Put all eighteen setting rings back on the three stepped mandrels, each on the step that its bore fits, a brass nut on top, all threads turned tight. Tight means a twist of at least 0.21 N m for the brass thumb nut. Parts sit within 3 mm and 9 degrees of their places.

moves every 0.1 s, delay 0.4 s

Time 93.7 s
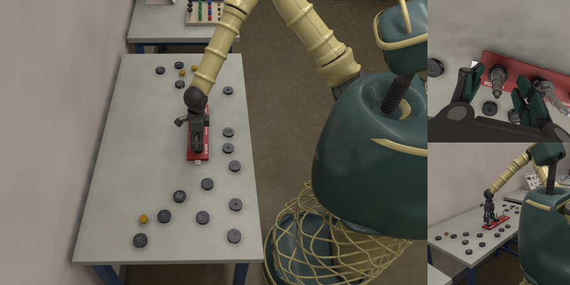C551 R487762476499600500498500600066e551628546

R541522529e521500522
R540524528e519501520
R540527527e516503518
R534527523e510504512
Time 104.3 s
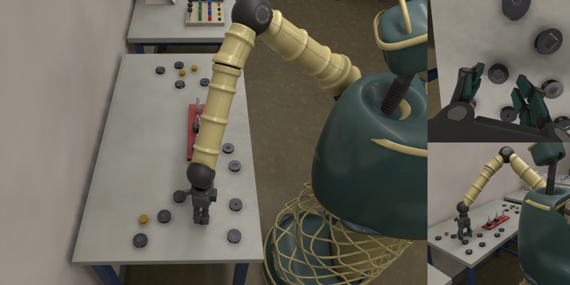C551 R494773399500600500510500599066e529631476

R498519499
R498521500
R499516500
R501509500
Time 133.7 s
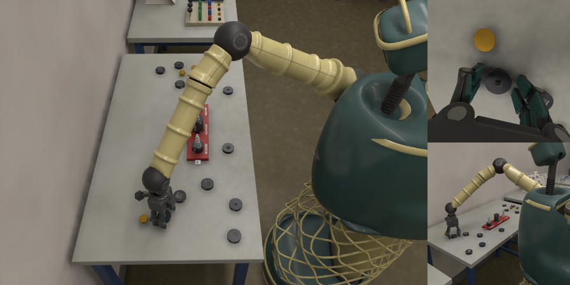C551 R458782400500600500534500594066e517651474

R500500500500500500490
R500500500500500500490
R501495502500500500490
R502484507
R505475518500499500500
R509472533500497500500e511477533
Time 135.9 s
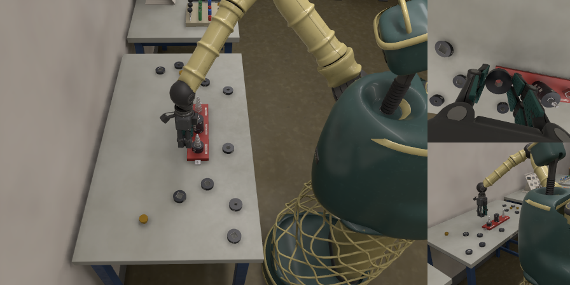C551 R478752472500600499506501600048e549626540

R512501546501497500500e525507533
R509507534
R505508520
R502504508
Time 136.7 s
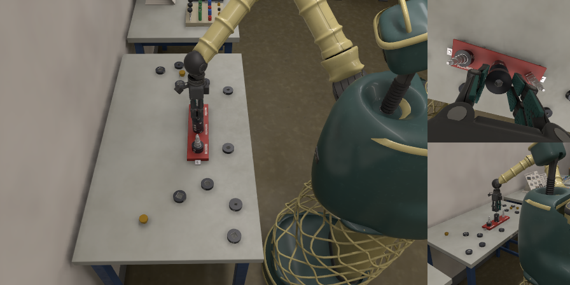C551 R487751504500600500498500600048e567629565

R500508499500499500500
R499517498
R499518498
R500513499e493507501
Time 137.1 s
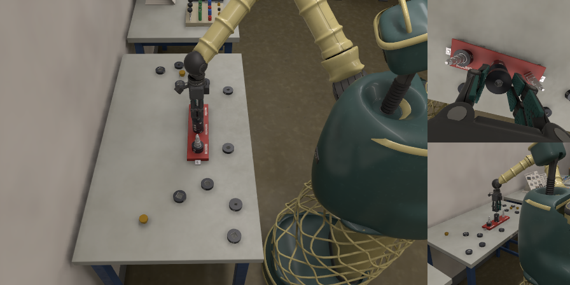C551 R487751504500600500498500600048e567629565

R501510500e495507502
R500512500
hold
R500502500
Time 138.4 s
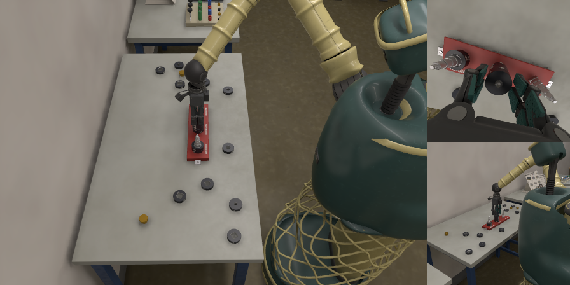C551 R487761503500600500497500600066e562633564

R492467513e517496510
R486472525e514503514
R478486536e507509515
R474497543e502514515
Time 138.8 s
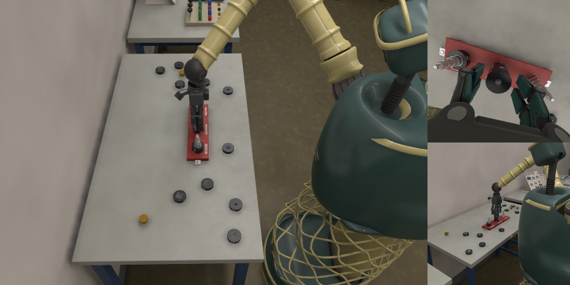C551 R487756503500600500497500600066e565630565

R473501544e499516514
R473500545e498516512
R474500544501501500500e496515510
R473501544e495515509
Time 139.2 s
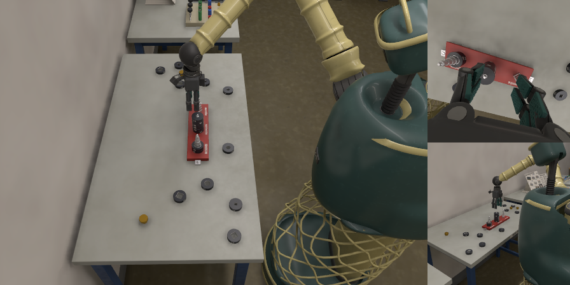C551 R479747515500600499497501600066e570634571

R473500544e494514507
R473500544e493515506
R474500544e492515505
R477501540e491513503
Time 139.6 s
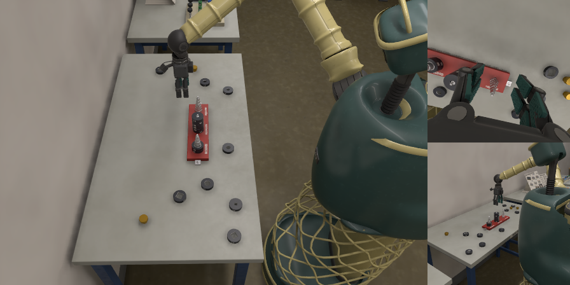C551 R468747535500600499497501600066e568641577

R481500531e492510502
R488499519e494507501
R495499507
hold
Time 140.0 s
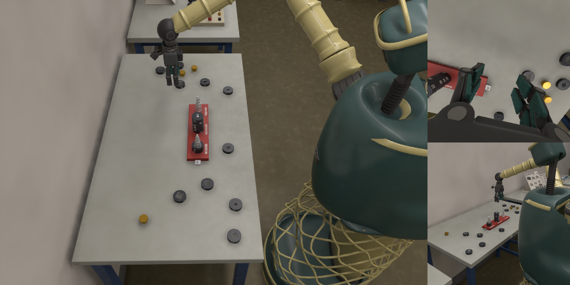C551 R457747554500600499497501600066e565647579

hold
hold
hold
hold
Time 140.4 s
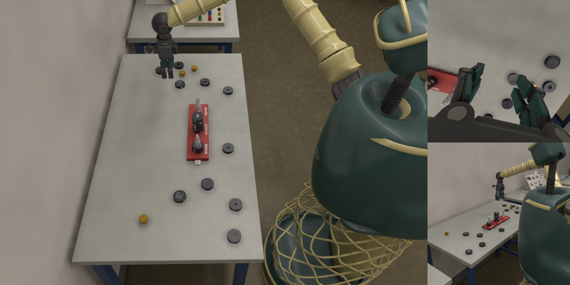C551 R452747561500600499497501600066e564649579

R500500498
hold
hold
hold
R502503502500505500500
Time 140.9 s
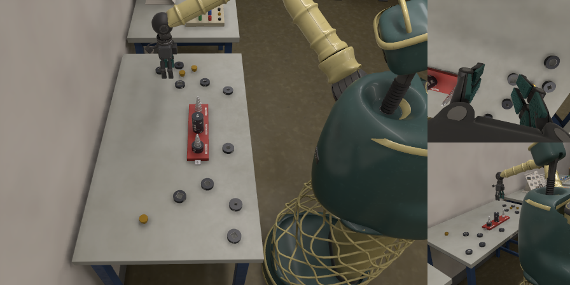C551 R452747561500600500497500600066e564649579

R504509506500511500500
R506516511500514500500
R508521515500515500500
R510524518500516500500
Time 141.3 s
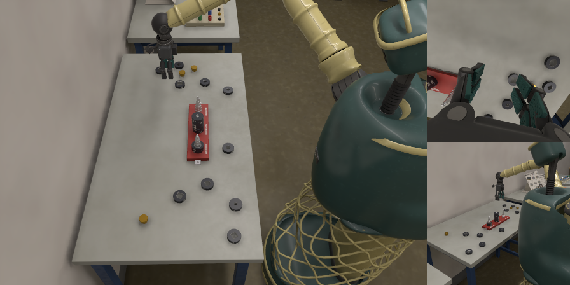C551 R453747561500600500500500600066e564649579

R510525519500516500500e503508508
R510526519500516500500e503510508
R510526519500517500500e502508506
R510525518501516500500e501507505
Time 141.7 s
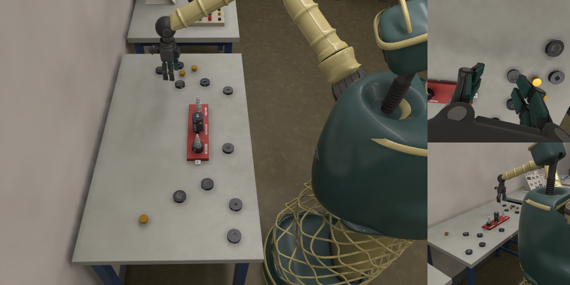C551 R456756567500600500523500597066e565650581

R509522516501514500500
R507518512500512500500
R505511508500509500500
R502505504
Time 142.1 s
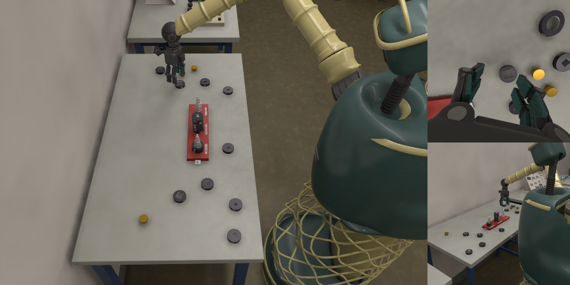C551 R460767576500600500546500589066e565654584

hold
hold
hold
hold
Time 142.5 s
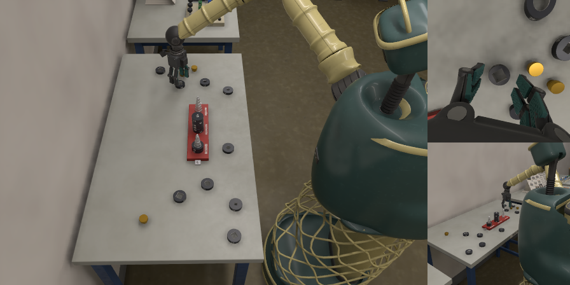C551 R462773580500600500557500582066e565656584

R501509499
R501518499500501500500
R500520499
R500515500
R501508499e499506503
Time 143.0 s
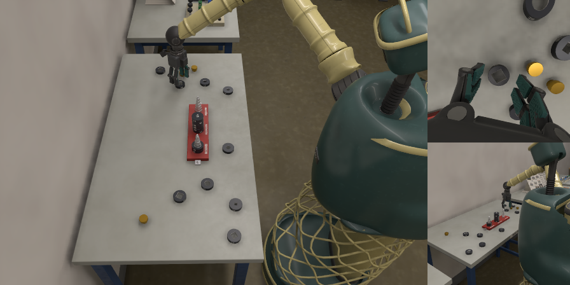C551 R462774580500600500557500582066e565656584

hold
hold
hold
R500500500500500500460
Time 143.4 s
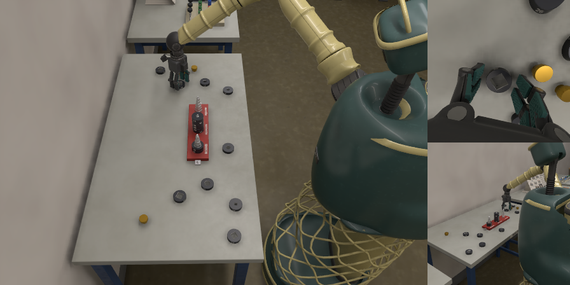C551 R462781580500600500558500582066e563659585

R500499500500500500460
R500499500500500500460
R500499499500500500460
R500499499500500500490
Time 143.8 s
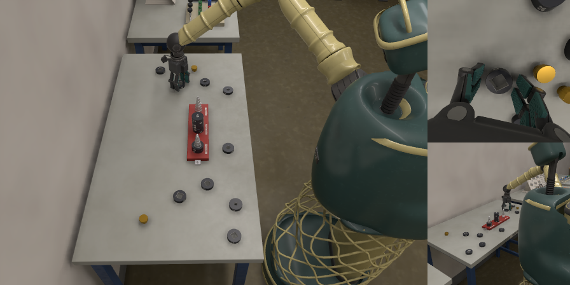C551 R462782580500600500558500582063e563659585

R500499499500500500490
R501493497500499500490
R503483494500497500500
R507472486500493500500
R513465474500489500500
R517464465500487500500e520478499
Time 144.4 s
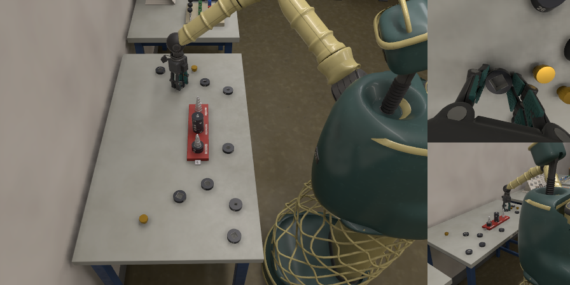C551 R462781580500600500557500582048e563659585

R519467461500485500500e519480499
R520470459500484500500e517482498
R520471459500483499500e515483498
R520472458500483499500e514484497
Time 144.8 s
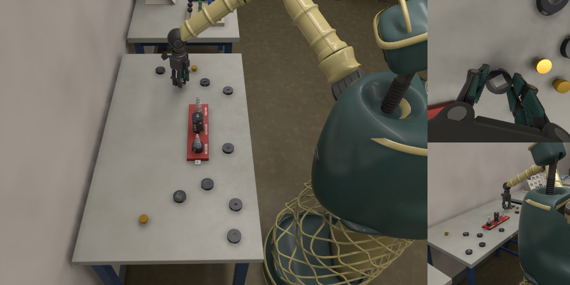C551 R466770572500600500547500588048e570651584

R520472458500484499500e513484496
R521476457500485500500e511486495
R522480455499486500500e509487495
R520490460499488499500e503490494
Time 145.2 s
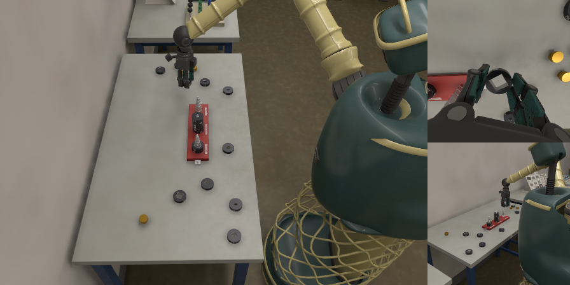C551 R474757555500600500525500597048e577643583

R514502470500493499500e497495494
R508509482500497499500e495500497
Re497501500
hold
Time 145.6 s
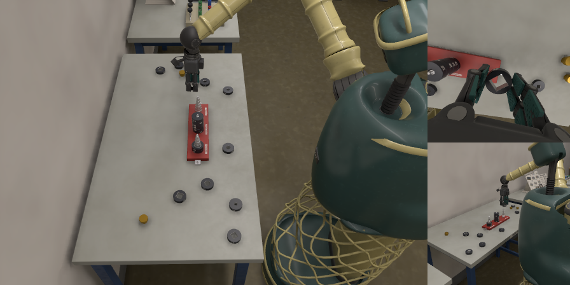C551 R483748537499600500503500600048e581637581

hold
hold
R501511498
R502524497
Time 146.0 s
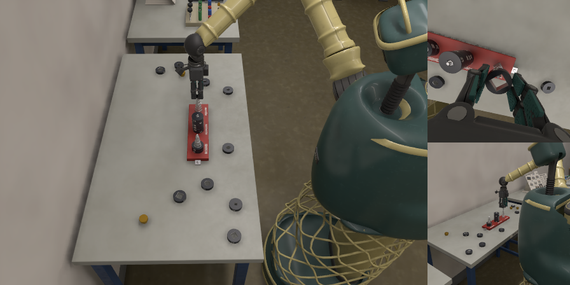C551 R486750531500600500499500600048e579636580

R501535498500501500500
R500539499e483514500
R501538499
R501534500
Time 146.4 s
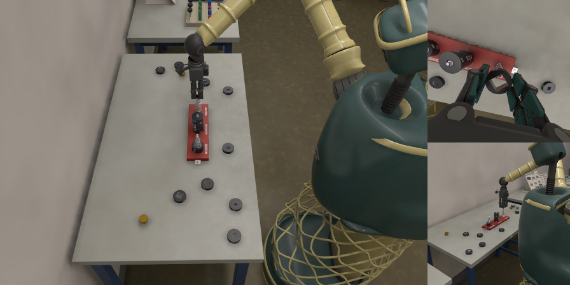C551 R487754530500600500499500600048e577637579

R500524499
R500515499
R501510499
R501513499e496509503
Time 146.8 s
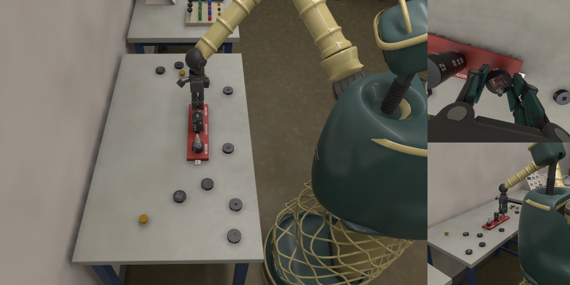C551 R487770530501600500500500600048e569643578

R501513499e497509504
Re498505502
hold
hold
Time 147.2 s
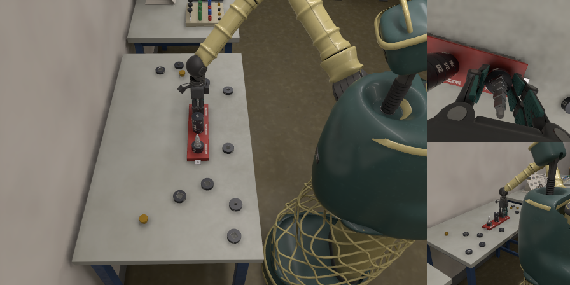C551 R487775530499600501500499600048e567644578

hold
hold
R500503498
R500504498
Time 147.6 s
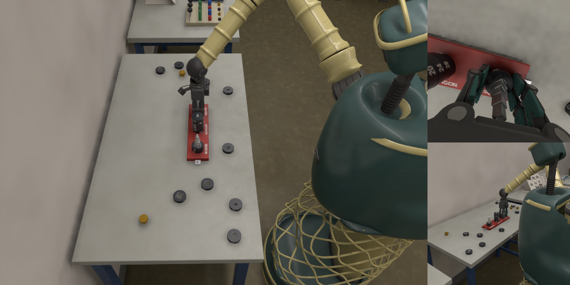C551 R487778530500600500499500600048e567645579

R500505498
hold
hold
R500501498
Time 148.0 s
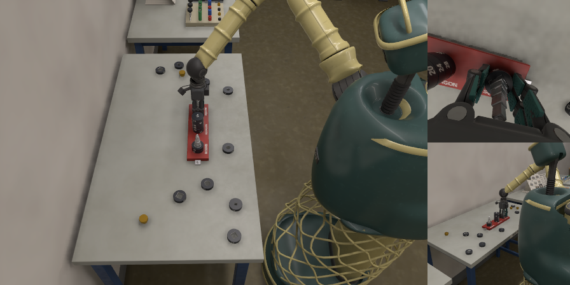C551 R487778530500600500499500600048e566645578

R500499498
R500498498
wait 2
R500498498500501500510
hold
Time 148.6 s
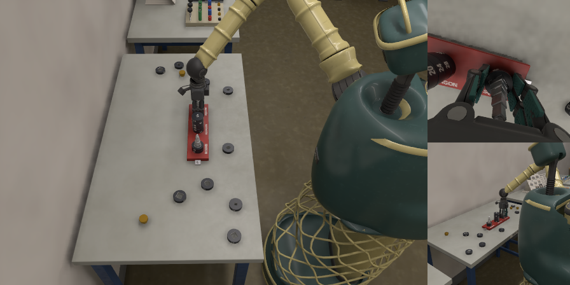C551 R487778530500600500499500600048e567645578

hold
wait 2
R500500500
hold
hold
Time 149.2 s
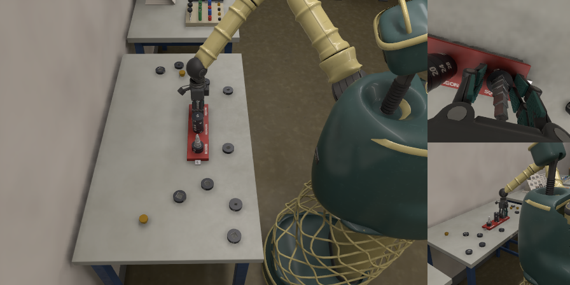C551 R487777530500600500500500600058e566645578

R500500500500500500508
hold
hold
hold
R500493499
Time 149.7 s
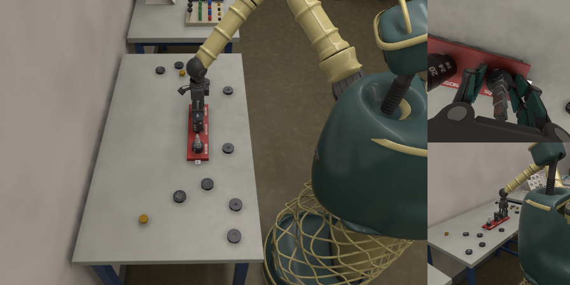C551 R487777530500600500500500600058e567645578

R500481499
R500467500e517489504
R501455499e523487506
R499454502
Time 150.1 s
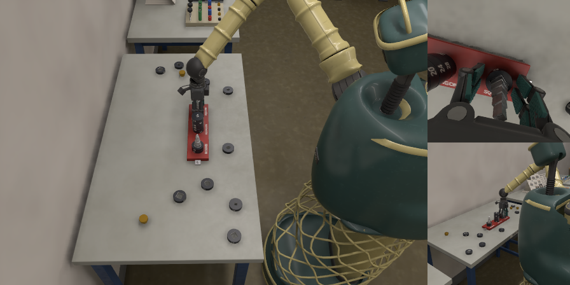C551 R487777530500600500500500600066e567644578

R496461505500499500500
R489475514
R480490528e501508507
R473500540e495516509
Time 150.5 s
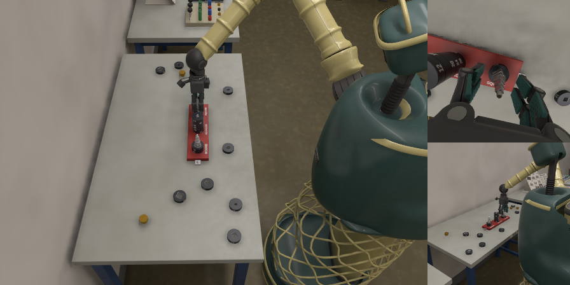C551 R487762530500600500500500600066e576639580

R470505544e492518508
R470507543e489518506
R471509542e487518505
R471511542e485518504
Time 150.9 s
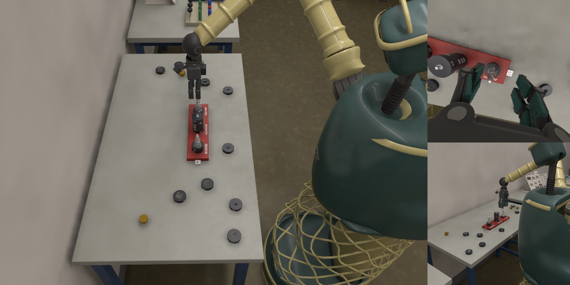C551 R481753539500600500499500600066e577641582

R471512543e484519503
R470512543e483520501
R471511543501499501500e481521500
R471511542e480520498
